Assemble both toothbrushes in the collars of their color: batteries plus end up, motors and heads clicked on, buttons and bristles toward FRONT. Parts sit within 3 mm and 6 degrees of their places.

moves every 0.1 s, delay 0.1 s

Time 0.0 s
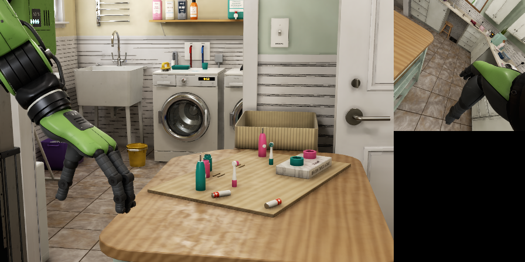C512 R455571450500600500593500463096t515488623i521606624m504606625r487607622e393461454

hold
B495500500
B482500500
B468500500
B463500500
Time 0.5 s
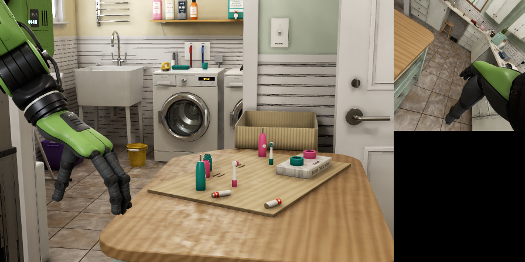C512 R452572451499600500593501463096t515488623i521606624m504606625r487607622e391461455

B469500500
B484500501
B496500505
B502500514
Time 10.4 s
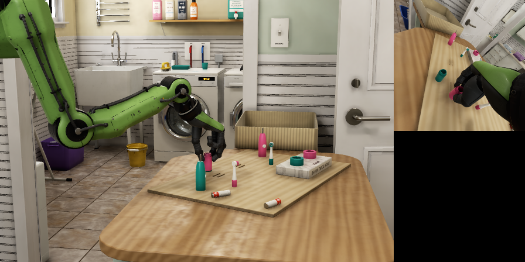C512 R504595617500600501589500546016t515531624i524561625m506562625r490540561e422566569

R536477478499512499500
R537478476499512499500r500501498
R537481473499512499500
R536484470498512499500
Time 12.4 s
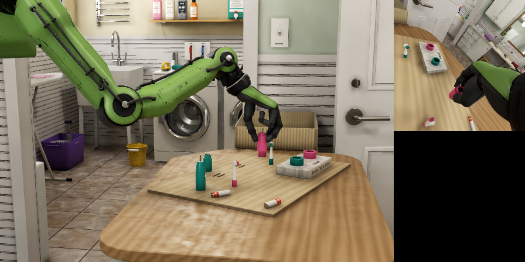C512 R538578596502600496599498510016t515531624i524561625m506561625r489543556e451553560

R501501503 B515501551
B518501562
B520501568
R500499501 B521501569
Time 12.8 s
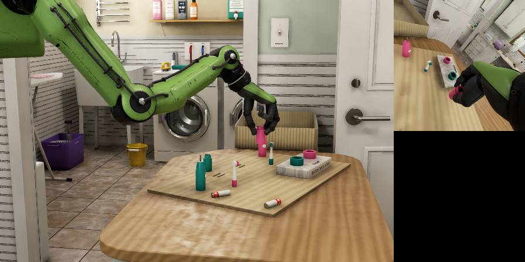C512 R540578623503600497597498524016t515531624i524561625m506561625r489543556e459553576

B520501566
B517501558
B513501546
R499500498 B509501531
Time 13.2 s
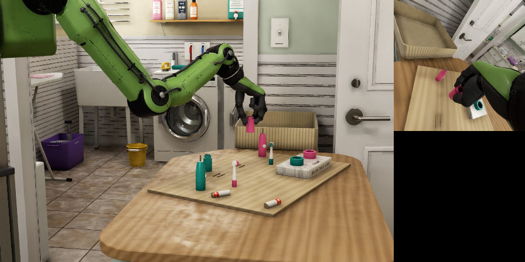C512 R536578662503600497590498543016t515531624i524561625m506561625r489543556e466553600

B504500513
R500499497
hold
hold
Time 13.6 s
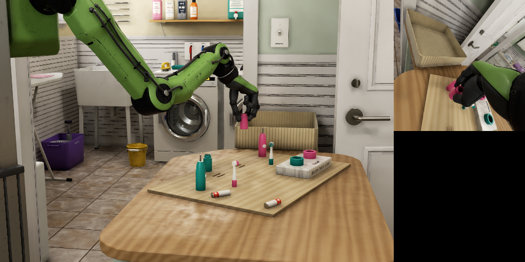C512 R533578672504600497588498548016t515531624i524561625m506561625r489543556e467553606

hold
hold
R500502500
R500508499e500508500
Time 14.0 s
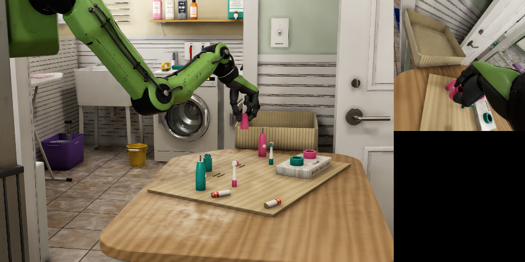C512 R534578672504600497588498547016t515531624i524561625m506561625r489543556e467553606

R500516499e500517500
R500520500e500522500
R500518501e501519501
R500511501e500513501
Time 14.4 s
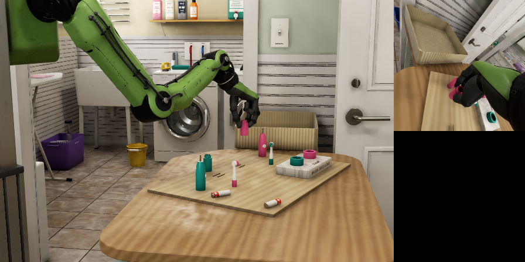C512 R533584672504600497588498547016t515531624i524561625m506561625r489543556e467559606

hold
hold
hold
hold
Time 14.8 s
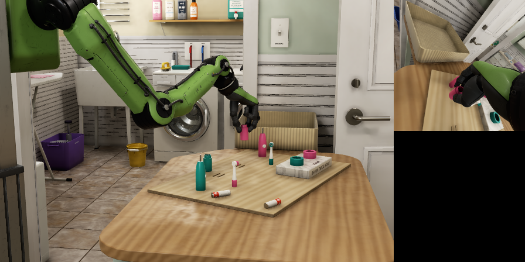C512 R534587672504600497588498547016t515531624i524561625m506561625r489543556e467562606

R511500496500503500500
R522498491500506500500
R533496487499509499500
R540495484499510499500
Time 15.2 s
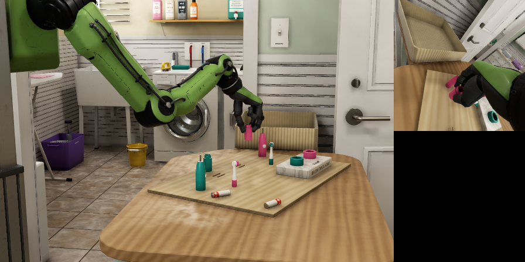C512 R538586670504600497590498543016t515531624i524561625m506561625r489543556e470560606

R545495481500511499500
R547496479501512499500
R546497477501512499500
R544498475501512500500i497485494m500488495
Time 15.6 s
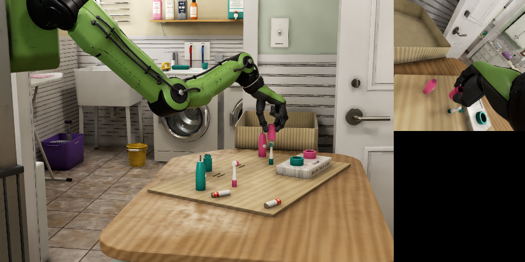C512 R556585662504600496596497528016t515531624i524561625m506561625r489543556e479552606

R539500477502511500500
R532502480502509499500
R524503483502506499500
R517503487502505499500
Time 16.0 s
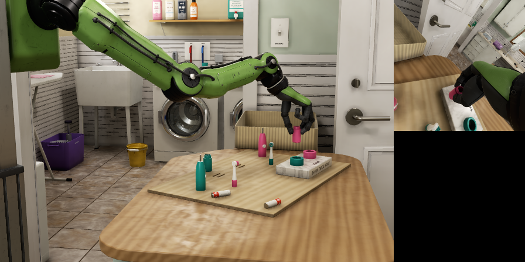C512 R573585653503600498599497513016t515530624i524561625m506562625r489543556e487543606

R508501493501503500500
R502500497
hold
hold
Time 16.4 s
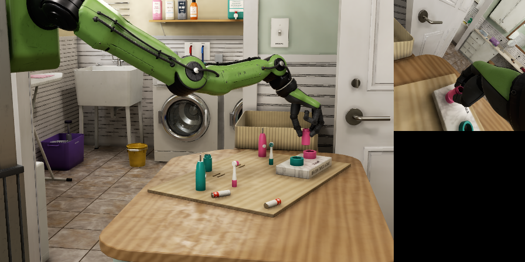C512 R577586649503600499600497508016t515530624i524561625m506562625r489543556e489540606

hold
R505501497501502500500
R510503494502504500500
R509506494502504501500
R504510496
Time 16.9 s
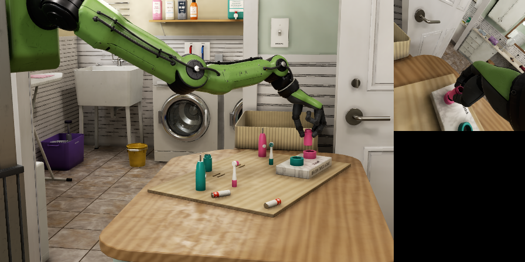C512 R579586648503600501600497505016t515530624i524561625m506562625r489543556e490538607

R501507499501501500500
hold
hold
hold
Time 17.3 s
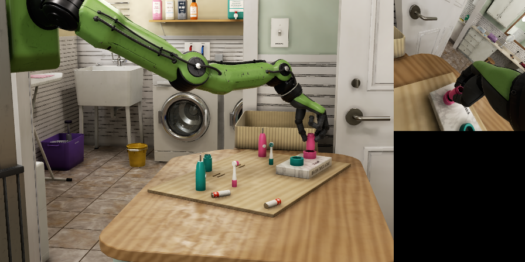C512 R580589647503600502600497503016t515530624i524561625m506562625r489543556e491537607

hold
R499500500499499500500
R499500500498497500500
R499501501498497500500
R499502501
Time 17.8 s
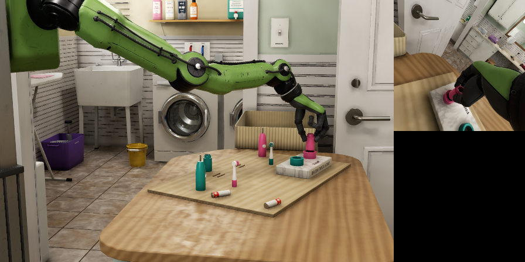C512 R580589647503600501600497506016t515530624i524561625m506562625r489543556e490537607

R499503500
R500504500
R500504500500499500500
R500504500
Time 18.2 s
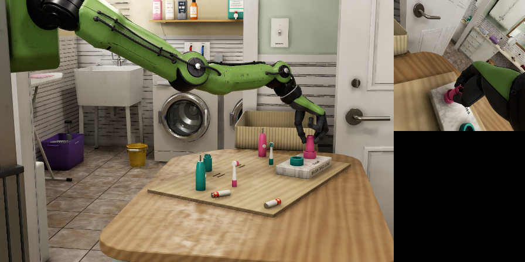C512 R580591647502600500600498507016t515530624i524561625m506562625r489543556e490537608

R500505500
R500505500
R500505500
R499505500500499500500
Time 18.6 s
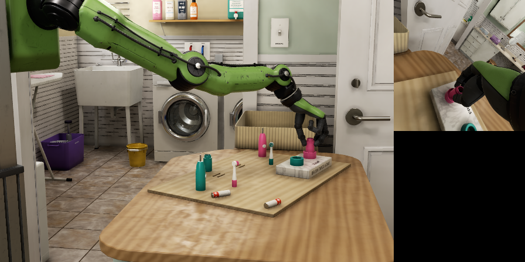C512 R580593647502600500600498507016t515530624i524561625m506562625r489543556e490537608

R500505500
R500505500
R500503500
hold
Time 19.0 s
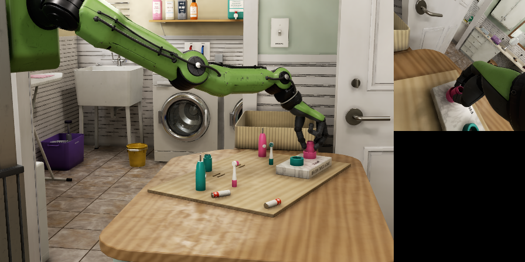C512 R580595647502600500600498508016t515530624i524561625m506562625r489543556e490536609

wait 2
Rt502514496i499493497m500494497
Rt501500500i500499500m500499500
Rt500498500i500501500m500501500
Rt500498500i500503500m500503500
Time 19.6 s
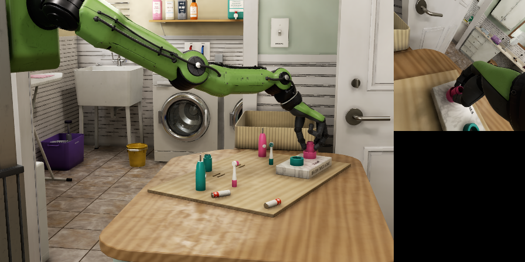C512 R580595647502600500600498508017t516530624i524562625m507562625r489543556e490536609

Rt500497500i500504500m500504500
Rt500493500i500509500m500509500r500499502
Rt500492500i500509500m500509500r501498506
Rr501498508
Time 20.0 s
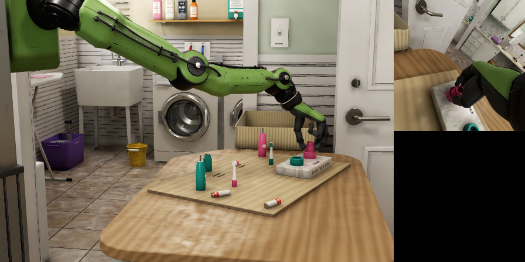C512 R580595647502600500600498508026t516525624i524567625m506567625r489543556e490536609

Rr501498506
Rr500499504
Rr500500503
hold
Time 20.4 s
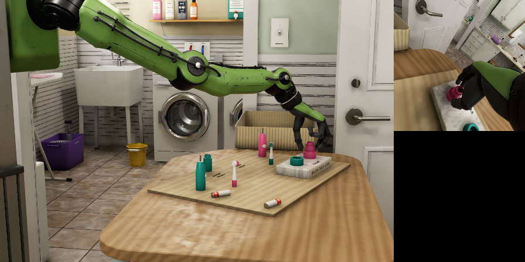C512 R580595647502600500600498508039t515519624i524573625m507574625r490540564e490536609

R500496499
R500490497499501499500
R499483494498501499500
R498477492498501499500
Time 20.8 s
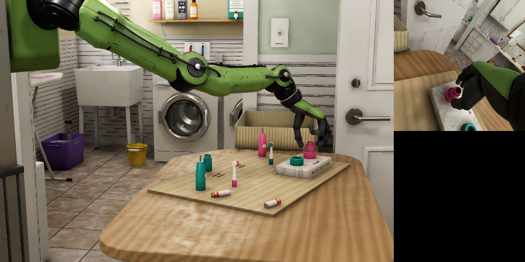C512 R580592646503600499600497508039t515519624i524573625m507574625r490541566e490537608

R492478493497501499500
R482485494497501498500
R472492495498500498500
R464497495498499499500
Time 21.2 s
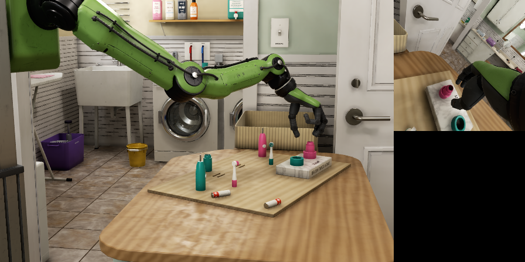C512 R575584643506600496600495506039t515519624i524573625m507574625r490541566e488543601

R457501495498499500500
R452504495498498500500
R450505495
R449505494500498501500
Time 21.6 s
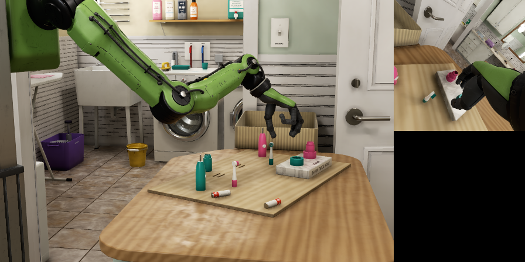C512 R556585641507599493599494509039t515519624i524573625m507574625r490541566e480554590

R449505493500497501500
R449504493500497501500
R449504493501497502500
R449505492501497502500
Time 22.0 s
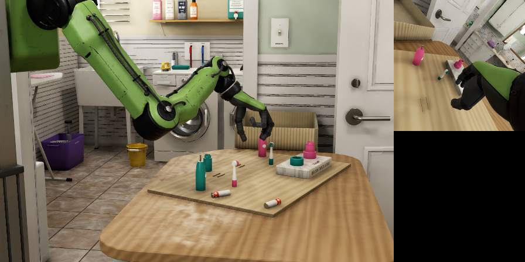C512 R534586638507600494599494513039t515519624i524573625m507574625r490541566e471562578

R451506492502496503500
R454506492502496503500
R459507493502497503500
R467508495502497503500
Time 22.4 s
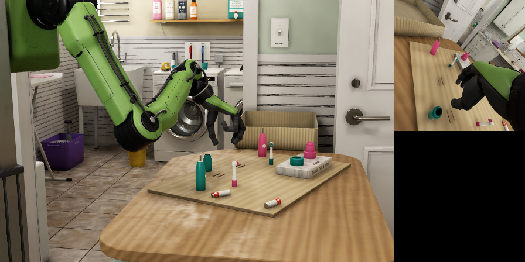C512 R514588634504600497598497518039t515519624i524573625m507574625r490541566e461567568

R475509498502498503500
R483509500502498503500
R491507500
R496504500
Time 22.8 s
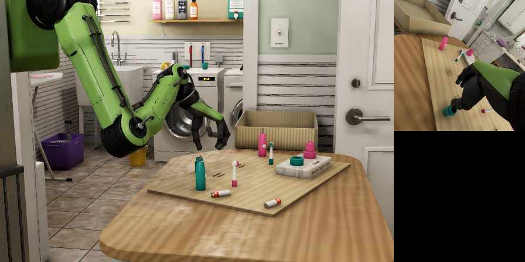C512 R505592633501600500598500521039t515519624i524573625m507574625r490541566e454569563

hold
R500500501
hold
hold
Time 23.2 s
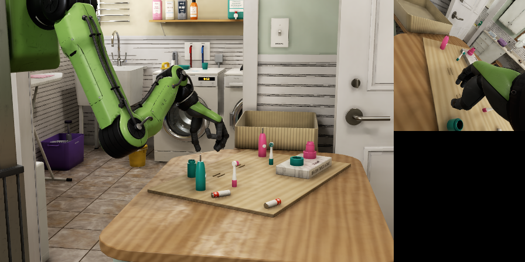C512 R504593633500600500598500521039t515519624i524573625m507574625r490541566e453570563

hold
R492495498500498500500
R484491496500496499500
R481489495500494499500
R482490495500495499500
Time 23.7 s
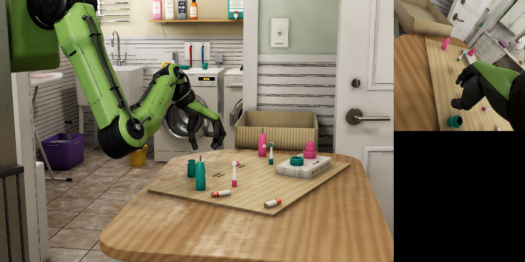C512 R501591633501600500597499524039t515519624i524573625m507574625r490541566e451570562

R489494498500497500500
R496498500
hold
hold
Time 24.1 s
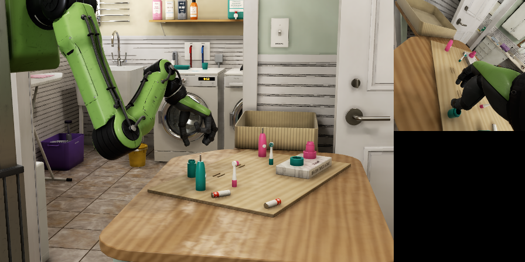C512 R496588631502600500596498529039t515519624i524573625m507574625r490541566e450570560

B500500499
B500500489
B500500473
R500500499500500500500 B500500461
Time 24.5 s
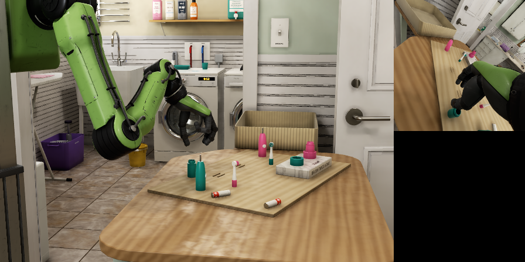C512 R496588631502600500596499528039t515519624i524573625m507574625r490541566e449570559

B500500463
R500500499 B500500478
hold
R500500502
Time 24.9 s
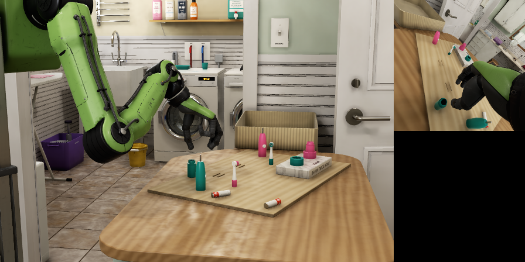C512 R499588618502600500598498518039t515519624i524573625m507574625r490541566e445570552

hold
hold
hold
hold
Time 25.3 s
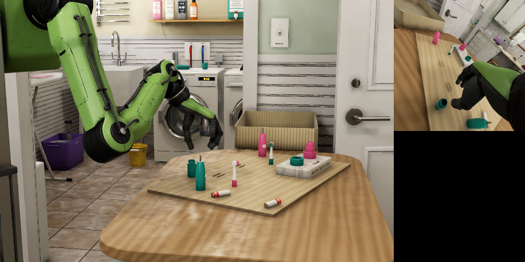C512 R499588619501600500598499518039t515519624i524574625m507574625r490541566e445570552

hold
R491504499500497500500
R482508498500493501500
R483511498500493501500
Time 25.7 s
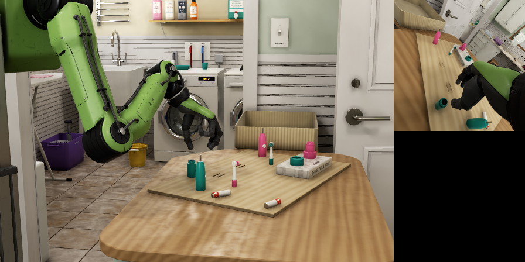C512 R498589619501600500598499520039t515519624i524574625m507574625r490541566e444570551

R490511500500496501500
R496507501500498501500
R499503502
hold
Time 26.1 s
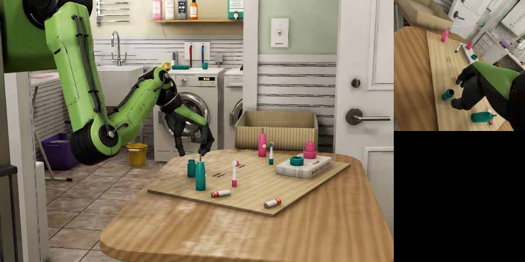C512 R493592619500600500596500527039t515519624i524574625m507574625r490541566e439570549

hold
hold
R500506501500498500500
R499512502501497500500
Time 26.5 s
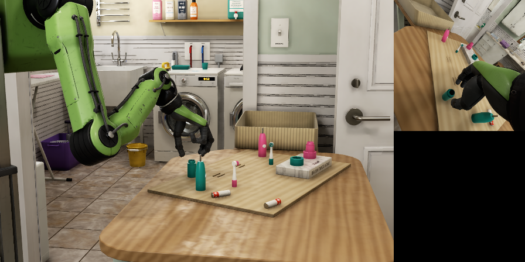C512 R493593619500600500596500528039t515519624i524574625m507574625r490541566e439571549

R499516503501496500500
R499516504500495500500
R498514504500495500500
R498511503500496500500
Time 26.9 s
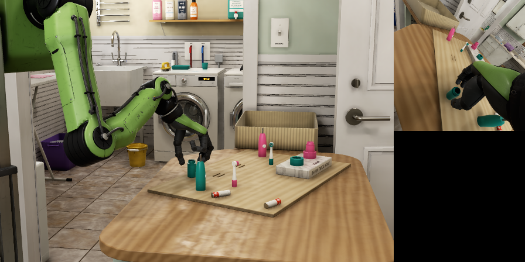C512 R492599620500600500594500534039t515519624i524574625m507574625r490541566e436571549

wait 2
R500500500
hold
Rt500504500i500497500m500496500
Rt500505500i500496500m500495500
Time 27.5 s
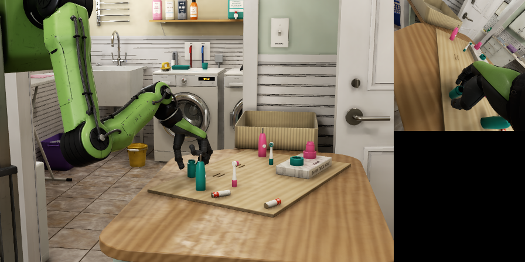C512 R492602621500600500593500536039t515519624i524574625m507574625r490541566e434571549

Ri500496500m500495500
Rt499504500i500496500m500495500
Rt499503500i500496500m500495500
Rt500503500i500496500m500495500
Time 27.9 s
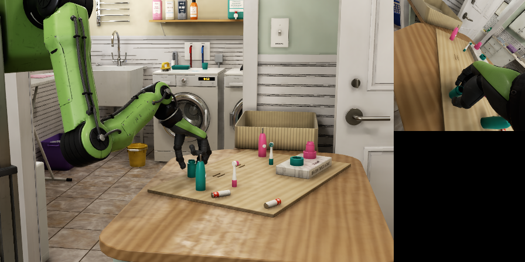C512 R492602621500600500593500536029t515524624i524569625m506568625r490541566e434571549

Rt500503500i500496500m500495500
Rt500504500i500496500m500495500
Ri500496500m500495500
Rt500499500i500496500m500500499
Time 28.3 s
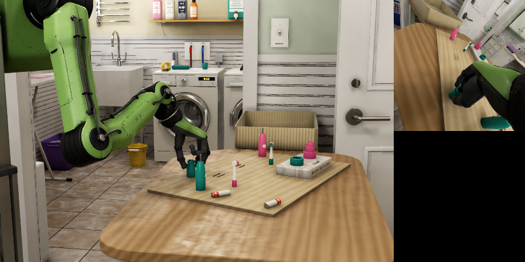C512 R492602621500600500593500536021t515527624i524564625m507563626r490541566e434571549

Ri500496500m500501499
Rt500501500i499500500m500498499
Rt501513497i499497499m499493498r500500499
Rt502522494i498493498m499489497r500500497
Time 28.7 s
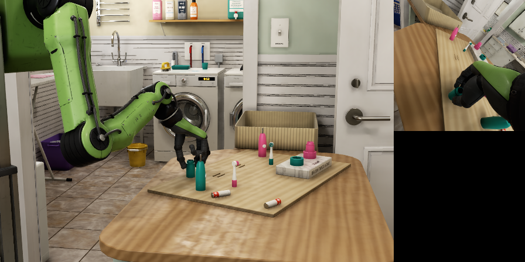C512 R492602621500600500593500536021t515526624i524561625m507562625r490541566e434571549

R500499500t502522493i499491497m499490496
R501492500500500499500i498490497m500489496r500500497
R504485501500501499500t501520494m500488495r500500497
R513483503499504499500i498489496
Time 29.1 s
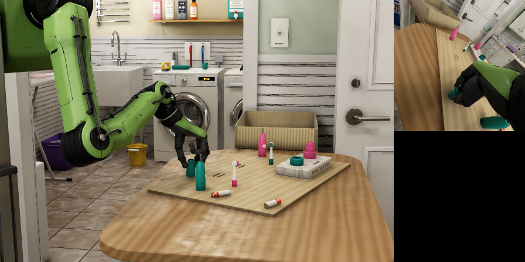C512 R492600621501600500593499536016t516530624i524561625m506561625r490541563e434571549

R525484505499507498500t501521493r500500497
R537487507499508498500t501522493r500500497
R545489508498509498500t501523492
R548491508499509498500m499488494r500501497
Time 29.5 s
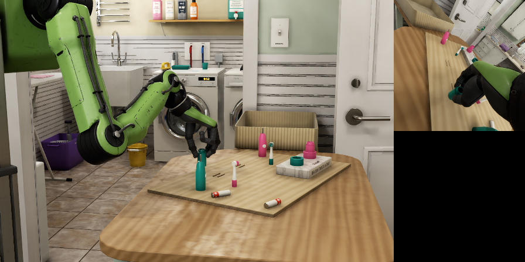C512 R502594622503600499596497528016t516529624i524561625m506560625r490541559e444571554

R549492507499509498500t501525491i498489496m499487494
R550492506499508498500t501527490i498487495m499486493
R550491506499508498500r500501499
R550491505500508499500t501527490
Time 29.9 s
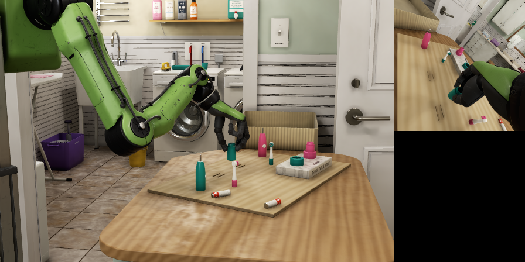C512 R523590625505600496599496515016t516529624i524560625m506560625r490542557e458568565

R550492504500508499500r499501499
R550492503501508500500
R549493503501508500500
R546495502502507501500
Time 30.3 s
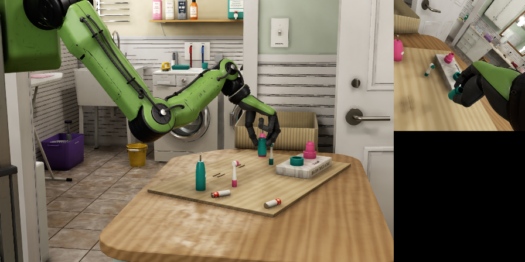C512 R545587627504600496600496503015t515529624i524560625m506560625r489543556e470562575

R541497501502507501500
R532501500502506501500
R522505499502504501500
R514507499502503501500
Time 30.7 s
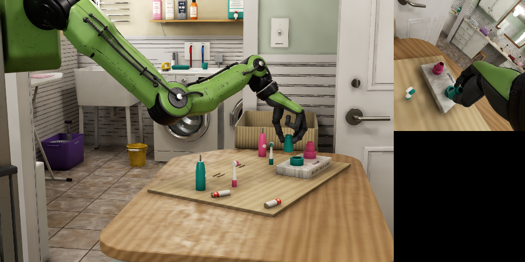C512 R562586627501600498600498493015t515529624i524560625m506560625r489543555e480554585

R508506499501502501500
R503504500
R501501500
hold
